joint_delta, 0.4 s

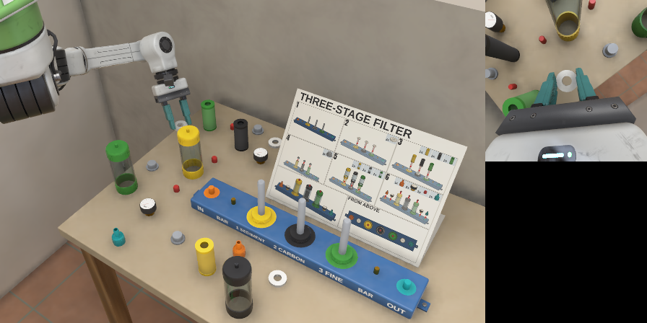R joints -49 65 96 60 -99 -86 -62, 810 35 81, -31 -41 -86, -80 60 0, 38. Torso joints 497. Base. Camera -144 -689 1002, 65 35 -68, 45 -89 -3

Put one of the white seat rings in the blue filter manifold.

R502541477634477484363495 B500500500
